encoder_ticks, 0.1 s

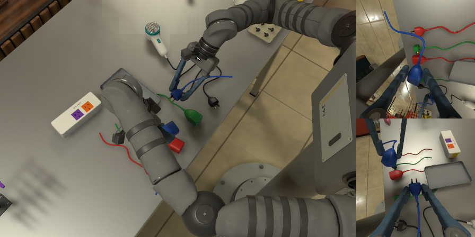R joints 37 45 -34 127 -147 100 -29, 499 -138 121, 38 47 -80, 81 -58 5, 32. L joints 84 10 -79 64 -130 137 52, 529 15 135, -40 -6 -91, 67 -70 -25, 40. Camera 480 423 1112, 1 -43 -90, -99 -12 5
2472,2564,1667,3496,372,3181,1721,32,3001,2161,1150,2775,572,3604,2643,40

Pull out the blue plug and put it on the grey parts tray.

2511,2525,1654,3393,354,3179,1705,0,3054,2128,1051,2692,590,3623,2429,1
